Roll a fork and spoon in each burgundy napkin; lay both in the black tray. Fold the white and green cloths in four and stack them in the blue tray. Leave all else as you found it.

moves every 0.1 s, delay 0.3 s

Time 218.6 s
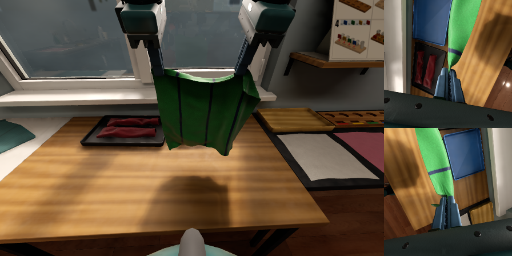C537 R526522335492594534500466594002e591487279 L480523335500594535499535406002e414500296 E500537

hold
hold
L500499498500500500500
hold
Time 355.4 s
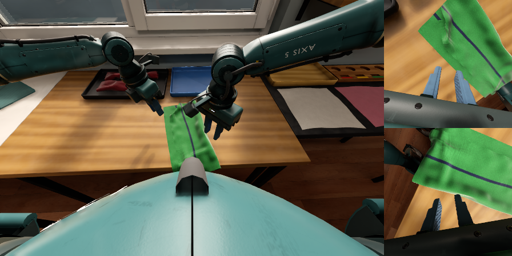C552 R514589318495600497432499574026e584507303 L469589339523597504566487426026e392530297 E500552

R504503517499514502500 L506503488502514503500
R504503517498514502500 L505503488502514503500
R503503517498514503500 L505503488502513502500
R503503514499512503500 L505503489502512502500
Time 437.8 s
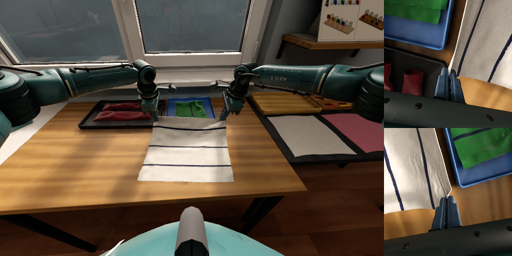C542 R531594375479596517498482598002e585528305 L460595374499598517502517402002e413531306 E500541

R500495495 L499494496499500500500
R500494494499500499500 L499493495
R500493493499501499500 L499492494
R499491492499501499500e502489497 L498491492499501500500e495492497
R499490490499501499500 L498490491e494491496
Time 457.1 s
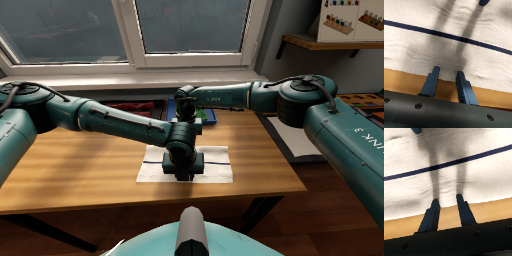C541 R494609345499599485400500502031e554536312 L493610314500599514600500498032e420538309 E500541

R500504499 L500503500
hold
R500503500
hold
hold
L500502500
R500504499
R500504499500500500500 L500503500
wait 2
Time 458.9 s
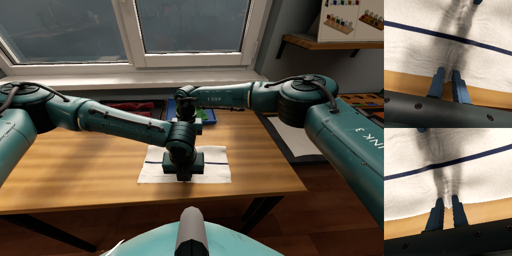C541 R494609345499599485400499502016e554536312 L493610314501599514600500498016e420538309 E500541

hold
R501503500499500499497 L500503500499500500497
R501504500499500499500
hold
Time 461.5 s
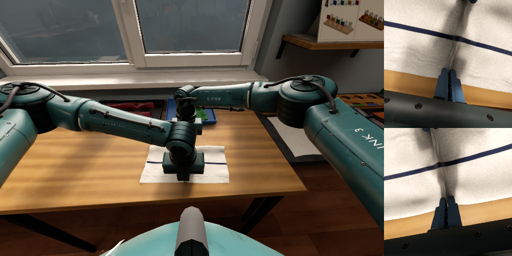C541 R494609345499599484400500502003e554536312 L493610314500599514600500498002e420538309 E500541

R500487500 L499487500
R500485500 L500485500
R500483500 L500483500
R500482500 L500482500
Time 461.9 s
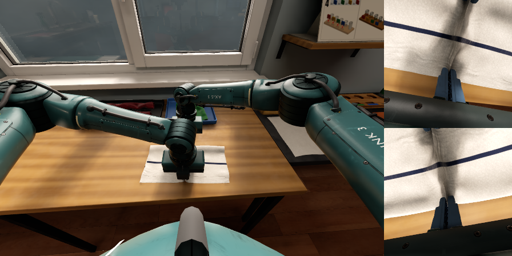C542 R494605344500599484400500502003e554534312 L493606313500599514600500498002e419536309 E500541

R500479500 L500479500
R501477500 L500477500
R500476500 L500476500
R500475500 L500475500
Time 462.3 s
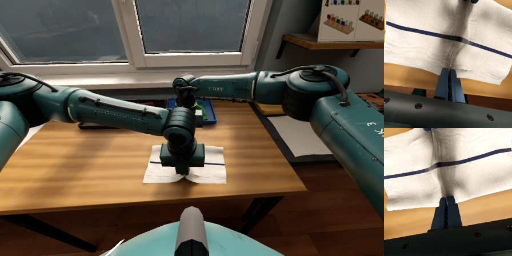C542 R494598344500599484400500502003e555530311 L493599313500599513600500498002e418532308 E500541

R500474500 L499474500e500484497
R500473501 L500474500e501484497
R500474501 L500474501e501486497
R499475500 L500474501e500485496
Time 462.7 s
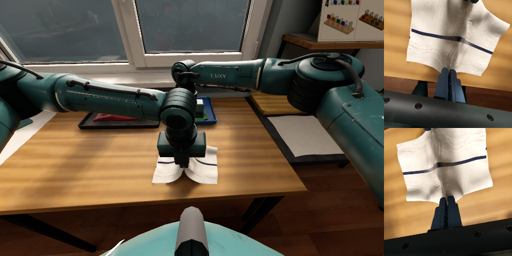C542 R494587344500599484400500502003e556524311 L493588313500599514600500498002e418526307 E500541

R500474500 L500474500e500486496
R501474500500501500500 L500475500501501501500
R503478500500506500500 L498478501501505500500
R507483500500511500500 L495483502500511500500
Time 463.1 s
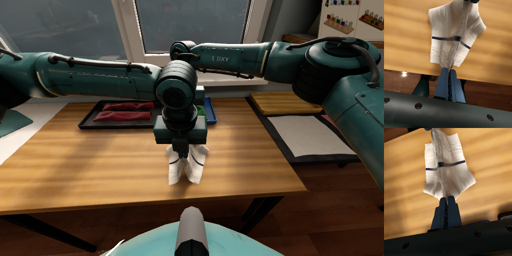C542 R494575344500599484400500502003e555519309 L493576313500599513600500498002e417519306 E500541

R509488501500514500500 L493488503500514500500
R509492500500515500500 L493492503500515500500
R509495500500515500500e511492497 L494495503500515500500
R509497500500515500500 L494498504500515500500
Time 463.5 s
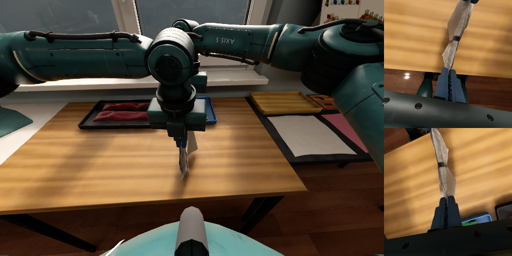C542 R496566345498599485401500513003e558515308 L492567314502599514599500487002e415517304 E500541

R509499499500516500500 L494499504500515500500
R509500498500516500500 L493500505500515500500
R508500497500515500500 L494500505500515500500
R508500497500515499500 L494500505500516500500
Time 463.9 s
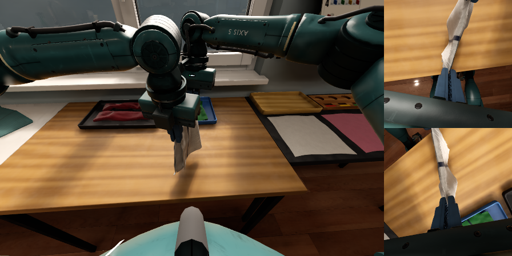C542 R500564344494599485407500536003e564512307 L489565315505599513593500465002e411519303 E500541

R508501497500515499500 L494500506500516500500
R508500497500515500500 L495500506500515500500
R508500497500515501500 L495500507500515500500
R507500496500515500500 L495500507500515500500
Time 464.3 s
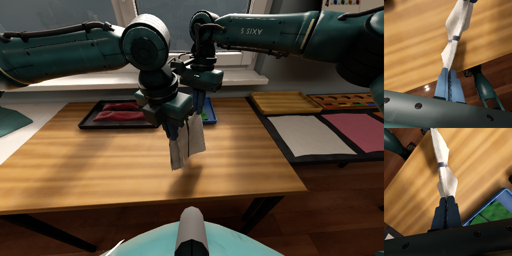C542 R504564343492599487417500556003e569511305 L486565318508599512582500443002e407521302 E500541

R506500495500516500500 L496501507500515500500e495502498
R506500495500516500500 L496500508500516500500
R507500495500515500500 L496499508500516500500
R506500494500515500500e510492493 L497500508500515500500
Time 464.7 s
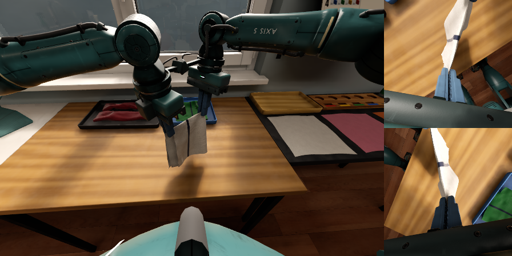C542 R507564342489599489433500574003e575509303 L484565321510599510567500426002e405523301 E500541

R505500494500515500500 L497500508500515500500
R505500495500515500500 L498500508500515500500
R504500495500515500500 L498500509500515500500
R503500494500514500500 L499500509500514500500
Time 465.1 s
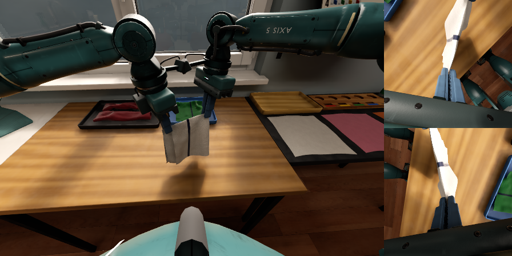C542 R509564339486599492452500588003e579506301 L482565324512599507548500412002e404525301 E500541

R503499494500512500500 L499500508500512500500
R503500495500511500500 L499500507500511500500
R503500496500510500500 L500500506500510500500
R502500497500509500500 L500500505500509500500
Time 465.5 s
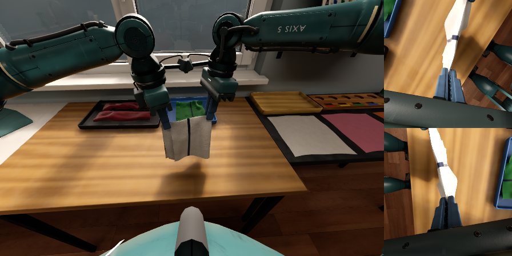C542 R511564337485599495472500596003e583505298 L481565328513599504528500404002e405527302 E500541

R501500497500508500500 L501500504501508500500
R501500497500506499500 L501500504501507500500
R501500498500505499500 L501500503500505500500
R501500499500504500500 L500500503500504500500
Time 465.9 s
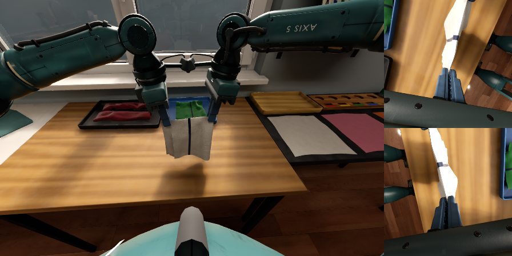C542 R512564335484599498487500599003e585503297 L481565331514599502514500401002e406528302 E500541

R501500499
hold
hold
hold
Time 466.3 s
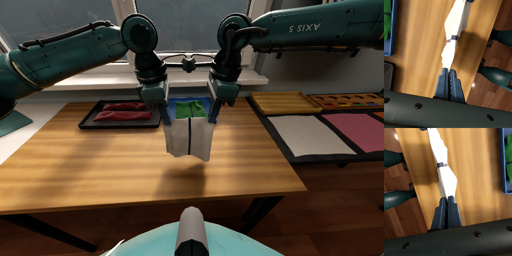C542 R513564334484599499494500600003e585503296 L481565332514599501506500400002e406528303 E500541

B502500500
B511502501
B526504503
L499501502499500500500 B539505505
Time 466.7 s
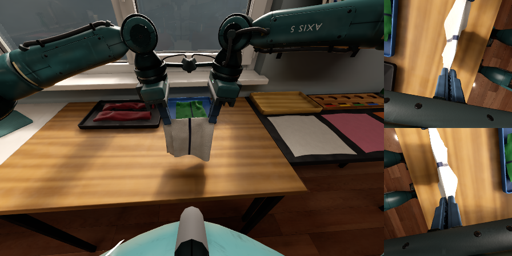C542 R513564334484599499494500600003e585503297 L481565332514599501506500400002e406528303 E500541

B545506505
B542506505
B530504503
B514502501
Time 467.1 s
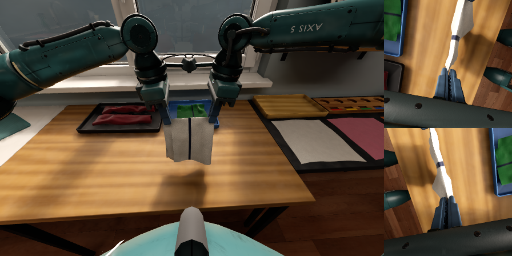C542 R513564334484599499494500600003e585503299 L481565332514599501506500400002e406528305 E500541

hold
L501499498
hold
hold
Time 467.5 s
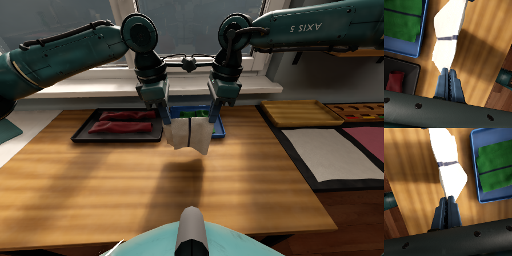C542 R513564334484599498494501600003e585503296 L481565332514599500506500400002e406528302 E500541

hold
hold
hold
hold
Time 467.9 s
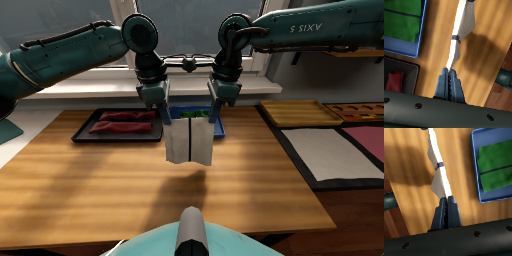C542 R513564334484599499494500600003e585503296 L481565332514599501506500400002e406528303 E500541

hold
hold
hold
hold
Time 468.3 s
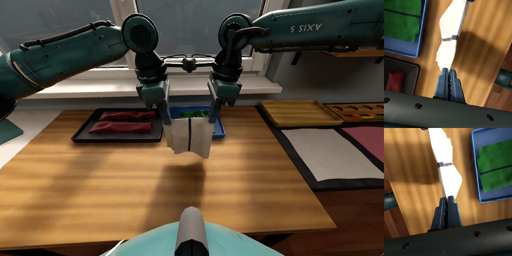C542 R513564334484599499494500600003e585503296 L481565332514599501506500400002e406528303 E500541

hold
hold
hold
hold
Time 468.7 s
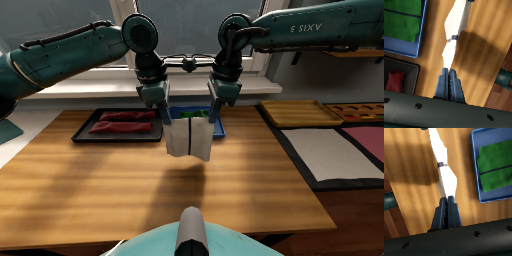C542 R513564334484599499494500600003e585503296 L481565332514599501506500400002e406528303 E500541

hold
hold
hold
hold
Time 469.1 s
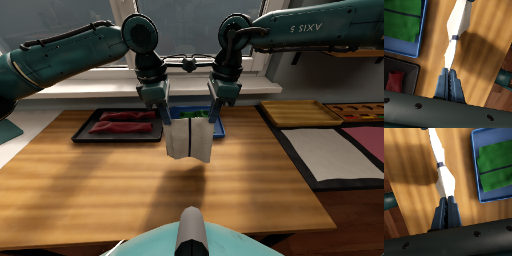C542 R513564334484599499494500600003e585503296 L481565332514599501506500400002e406528303 E500541

hold
hold
hold
hold
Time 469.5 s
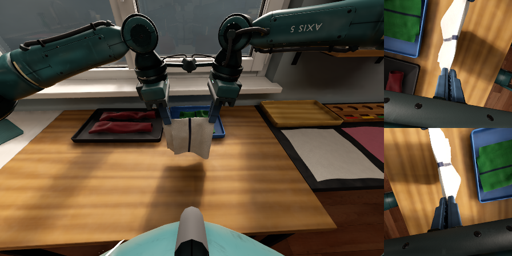C542 R513564334484599499494500600003e585503296 L481565332514599501506500400002e406528303 E500541

hold
hold
hold
hold
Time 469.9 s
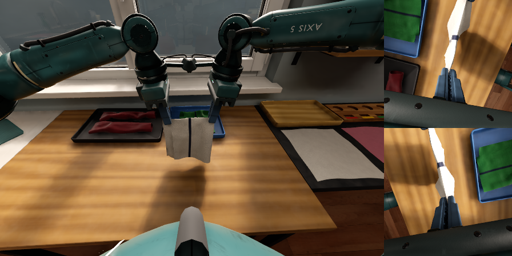C542 R513564334484599499494500600003e585503296 L481565332514599501506500400002e406528303 E500541

hold
hold
hold
hold
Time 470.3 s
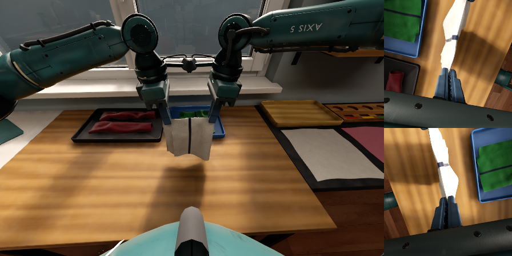C542 R513564334484599499494500600003e585503296 L481565332514599501506500400002e406528303 E500541

hold
hold
R500500502 L500500502
R501501504501500500500 L501501504501500500500
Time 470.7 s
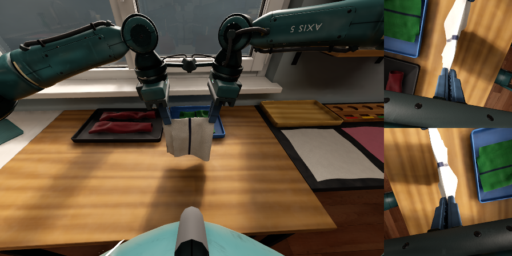C542 R513564334484599499494500600003e585503296 L481565332514599501506500400002e406528303 E500541

R502501506 L502501506
R502501508502501500500 L502501508501501500500
R502501510502501500500 L502501509502501500500
R502502511502501500500 L503502510503500500500
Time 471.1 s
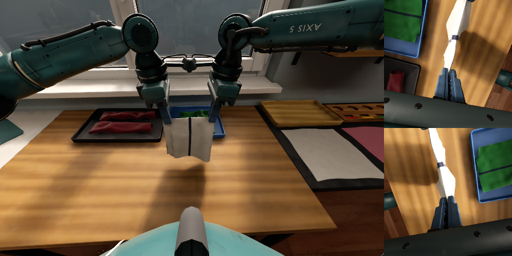C542 R513564335485599499493500600003e585503297 L482565333514599502506501400002e407528303 E500541

R503502512503500500500 L504502513503500500500
R503503514503500501500 L504502515503501500500
R503504516504501501500 L504503516503501500500
R504505518505501500500 L504505517504500500500
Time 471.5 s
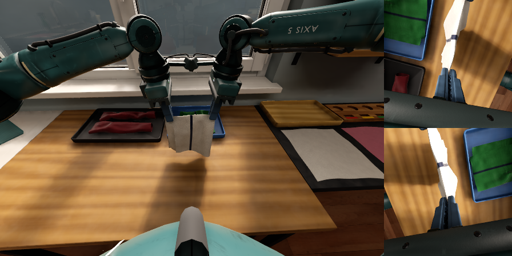C542 R514565340485599502494497600003e585504297 L483566338514599505506504400002e409528304 E500541

R504505518505501500500 L504506518505500500500
R504506518506500500500 L504506519506501500500
R504507518506500500500 L504506518506501500500
R503507518506501501500 L504507518506500500500
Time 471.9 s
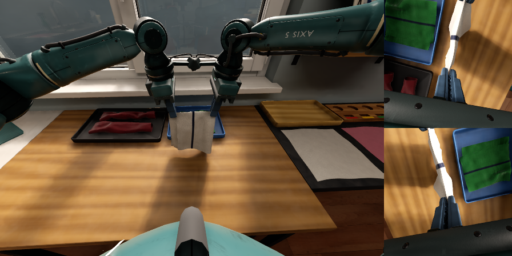C542 R516567347484598509495490599003e585506298 L484567345513599510505509401002e412529306 E500541

R503507518506501501500 L503507518506500500500
R502507518506500500500 L502507518507501500500
R501508518507500500500e497501502 L502508518507500500500e503500501
R501508517507500500500e497501502 L501508518506500501500
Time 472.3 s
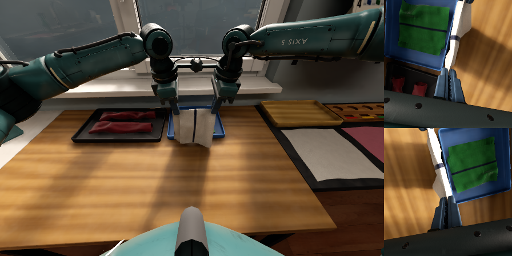C542 R517570355483597517496482598003e585508299 L486570353513597518505518402002e415531307 E500541

R501507517506500501500e497504503 L501508518506500501500
R500509518506500501500 L500509518506500500500
R499509518507500500500 L500509518507500500500
R500508517507500500500 L500508517507500500500
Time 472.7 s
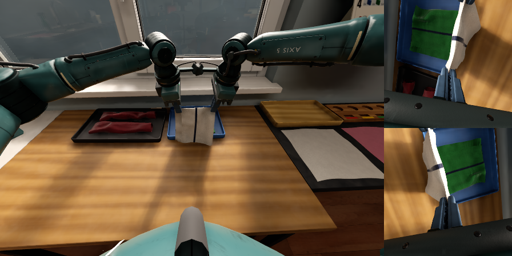C542 R518573363483595526496472596003e583509301 L487574361512595527504527404002e416532308 E500541

R500508517506500500500 L500508517506500500500
R500509517506500500500 L500509517506500500500
R500510517505500501500 L500510517506500500500
R500509517505500501500 L500509517505500500500
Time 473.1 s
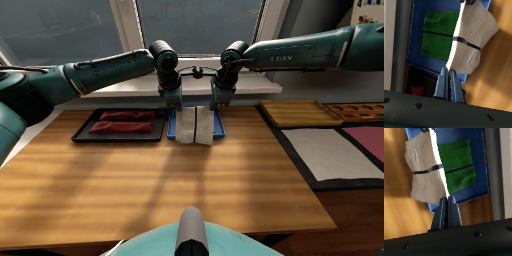C542 R518577371483592535496463593003e582512302 L487577369512592536504536407002e417534308 E500541

R500510516505500500500 L500509517505500500500
R500510515505500500500 L500510516505500500500
R500510516504500500500 L500511516504500500500
R500511516504500500500 L500510516504500500500
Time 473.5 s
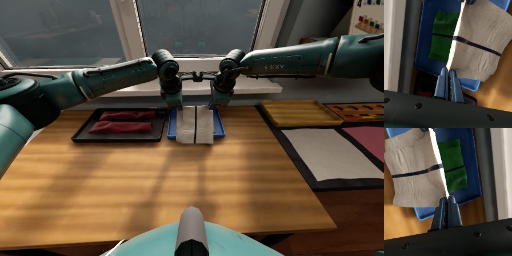C542 R518581378482589542496457590003e579515304 L487582376512589543504543410002e419537309 E500541

R499511516505500501500 L500511515504500500500
R499510515504500501500 L500511515505500501500
R500510515503500500500 L501511515e509504502
R500511514 L500511515502500500500e509504502
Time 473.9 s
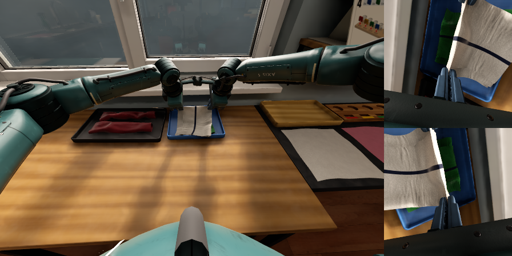C542 R518586385482586548496451587003e577520306 L486586384512587549504549413002e422540309 E500541

R500512514 L500511514e508505501
R500512513501501500500 L500512513e510505502
R500511512 L500510513501500500500
R500509511501500500500 L500509511
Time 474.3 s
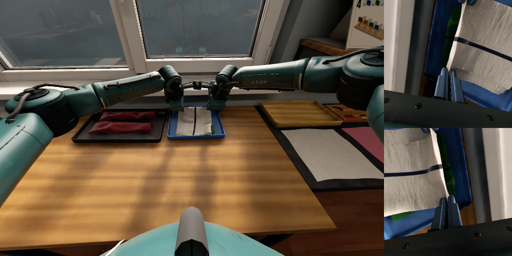C542 R518591392482584550496448585003e573525309 L487592390511585552504552415002e426543310 E500541

R500509510 L500509510
R500508508 L500508509
R500507507501500500500 L500506507
R500505506 L500505505
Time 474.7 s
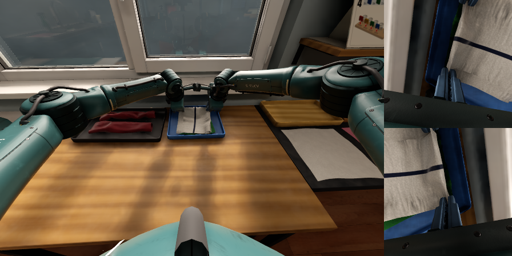C542 R518595397482584551496447585003e569530310 L487596395511584553504553415002e430545311 E500541

R499504504 L500505504
R500503504 L500504504
hold
hold
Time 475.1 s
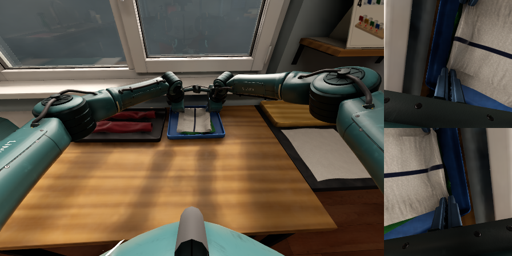C542 R518598400482584552496447585003e567533311 L487599398511584553504553415002e433546311 E500541

hold
R500500500500500500523 L500500500500500500523
hold
hold
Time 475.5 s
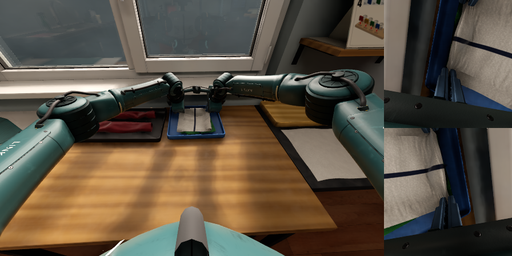C542 R518599400482584552496447585003e567534311 L487599399511584553504553415002e434546311 E500541

hold
hold
hold
hold
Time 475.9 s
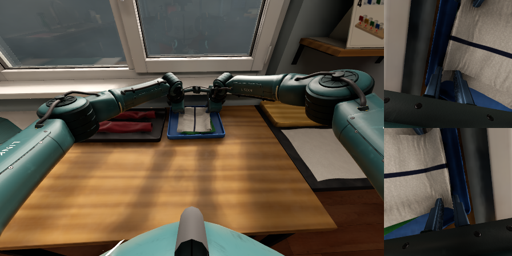C542 R518599400482584552496447585026e567534311 L487599399511584553504553415025e434546311 E500541

hold
R501495499 L500495499
R502489498 L499489498
R502483496 L497482496
R503479494 L496479493
R504476489498500500500e511480495 L495476488499500500500
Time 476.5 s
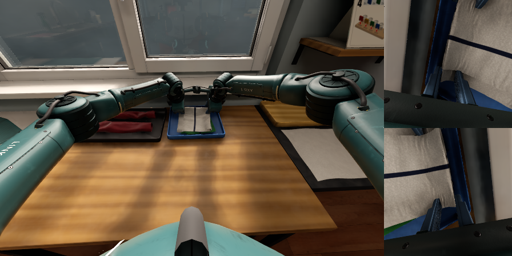C542 R518597400482584552496447585026e568532311 L487598399511584553504553415025e433545311 E500541

R506476484496500500500e513479494 L495476483496500500500
R506477481495500500500e514480493 L494477480495500500500
R507478480495500500500 L494479479495500500500
R506479478495500499500 L493479477495500500500
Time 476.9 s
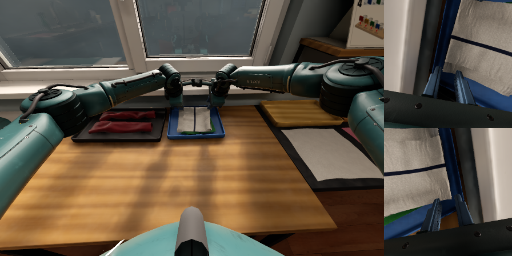C542 R519588396482585550496448586026e573524309 L485589395511585552504552414025e427540311 E500541

R507481476494500498500 L492481475493500500500
R508483475492501498500 L491483474492500501500
R509485474491501497500 L491486473491499502500
R510486472490501496500 L491486472490499502500
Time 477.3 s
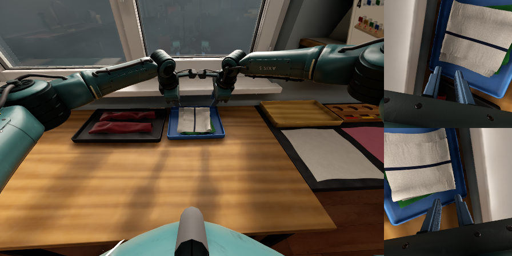C542 R522579387483588544496455589026e579517305 L482579385511589545504545411025e420535309 E500541

R510486473490501497500 L491487472490499502500
R509487475491501497500 L492487474491499502500e493488496
R508489477492501497500 L493489477492500502500
R506491483494501498500 L494491482494500502500
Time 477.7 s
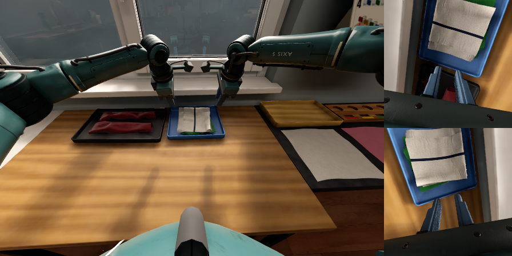C542 R526572375488594532496468594026e583511301 L478573373509594533504532405025e415532307 E500541

R504494489496501498500 L495494488495499501500
R502497494
L500500499
hold
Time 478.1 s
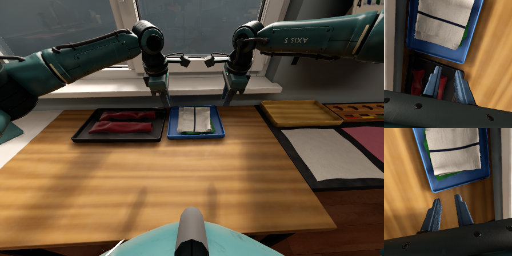C542 R530567366491597522496478597026e585508299 L475568363506597523504522403025e413528306 E500541

L500500500
R500500499499500500540 L499500499500500500540
R502500495499500500540 L497499495500500501540
R505499489500500500540 L494498489499501501540
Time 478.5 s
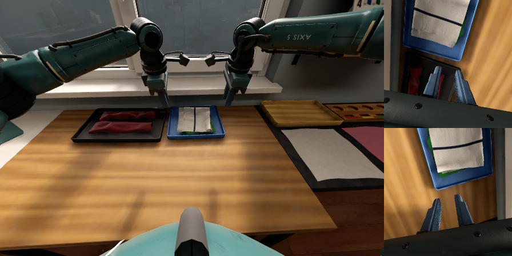C542 R530567365492597521496479598026e585508299 L475567363506598521505521402025e413528306 E500541

R510497481500500499540e514491488 L489497481499501501540
R513495474499501499540 L484496475499500501540
R515495470498501499540 L482495472499500501540
R516496469498501498540 L482495471498501501540
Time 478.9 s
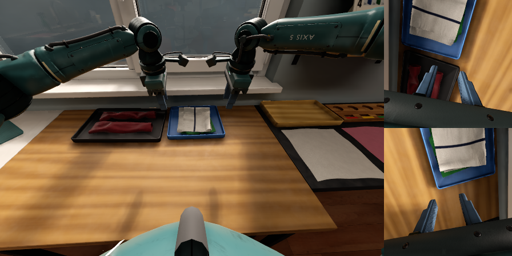C542 R531567361492598520496479598051e589506296 L473567359505598520504520402049e409528304 E500541

R516496469498501498537 L482496470498501501539
R516495469498501499500 L481496470498501502500e479496485
R516495468498501499500 L482495470e480494484
R516496468498502498500 L482495470498500501500
